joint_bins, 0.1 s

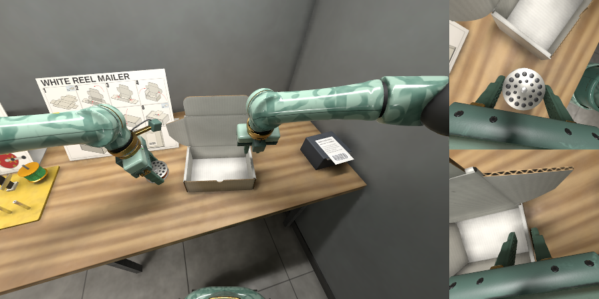R joints 99 24 -108 98 97 -81 99, 526 -89 123, 26 1 -97, 5 -100 1, 28. L joints 94 56 -104 116 102 -71 16, 448 206 118, 11 -23 -97, -90 -43 0, 69. Torso joints 316. Base. Head 0 50. Camera 152 0 567, 64 0 -77, 0 -100 0

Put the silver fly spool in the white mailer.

128 128 128 128 128 128 128 64 126 110 131 114 132 127 116 136 128 128 128 128 128 128
